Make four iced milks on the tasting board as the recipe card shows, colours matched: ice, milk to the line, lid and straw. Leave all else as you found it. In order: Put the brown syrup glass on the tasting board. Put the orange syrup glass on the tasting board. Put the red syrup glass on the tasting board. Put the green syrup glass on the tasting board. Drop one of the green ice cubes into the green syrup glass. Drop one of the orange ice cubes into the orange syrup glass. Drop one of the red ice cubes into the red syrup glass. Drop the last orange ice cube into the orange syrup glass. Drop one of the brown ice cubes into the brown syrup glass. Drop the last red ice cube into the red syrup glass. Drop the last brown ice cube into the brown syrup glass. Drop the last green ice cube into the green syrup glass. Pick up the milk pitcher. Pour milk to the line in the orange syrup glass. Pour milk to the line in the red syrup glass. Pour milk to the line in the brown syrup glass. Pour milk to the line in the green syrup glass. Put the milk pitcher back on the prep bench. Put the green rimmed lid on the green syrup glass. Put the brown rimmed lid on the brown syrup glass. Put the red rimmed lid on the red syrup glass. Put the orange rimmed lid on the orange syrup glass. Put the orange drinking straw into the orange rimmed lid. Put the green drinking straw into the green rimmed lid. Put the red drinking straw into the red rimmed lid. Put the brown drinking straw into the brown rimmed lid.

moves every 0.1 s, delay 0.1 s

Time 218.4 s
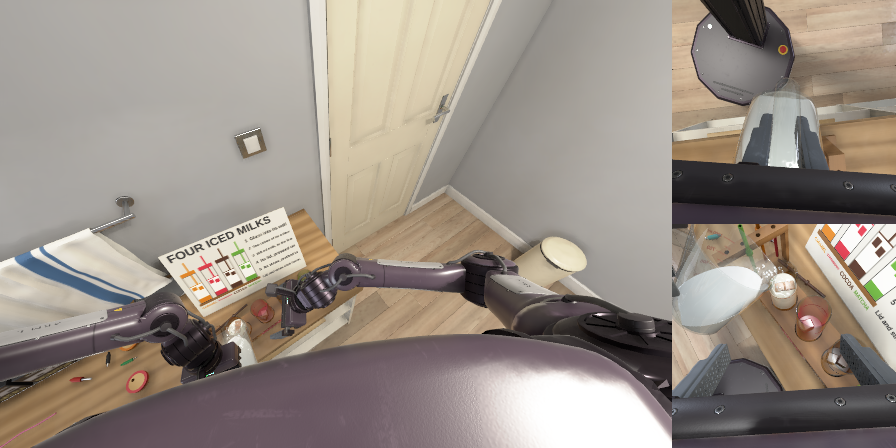C555 R458668289437578493490500599110e578605290 L436675249512595471408500461022e375564241

hold
hold
hold
hold
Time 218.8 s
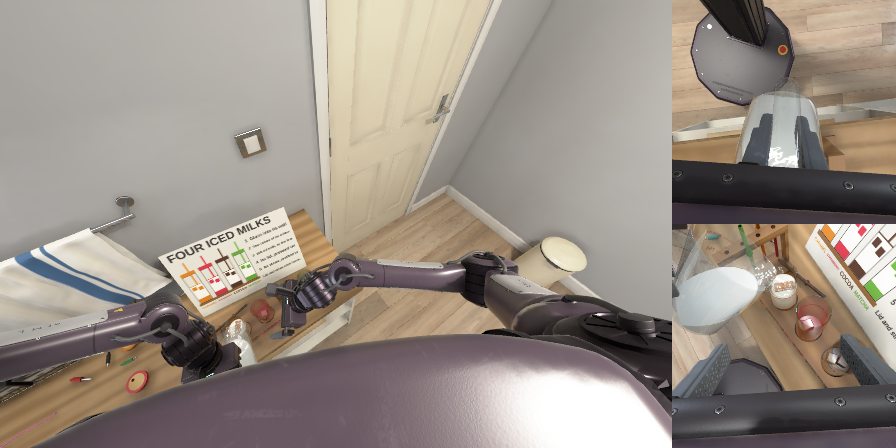C555 R458668289437578493490500599110e578605290 L436675248512595471408500461022e376564241

hold
hold
hold
hold
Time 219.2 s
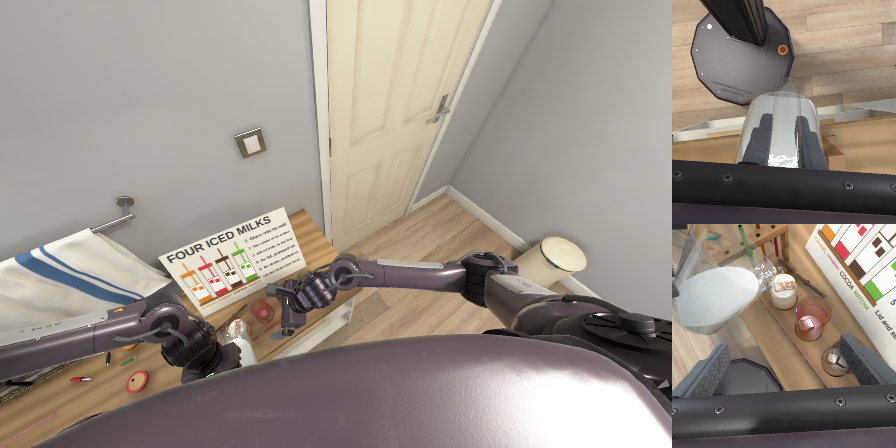C555 R458668289437578493490500599110e578605290 L436675249512595471408500461022e376564241

hold
hold
hold
hold
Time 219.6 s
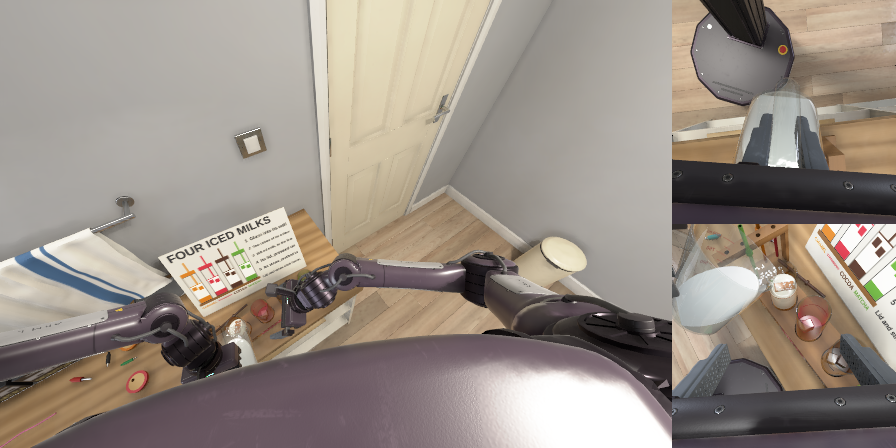C555 R458668289437578493490500599110e578605290 L436675249512595471408500461022e376564241

hold
R508499504 L502498500
R515499510 L503497501
R518499513 L505494503
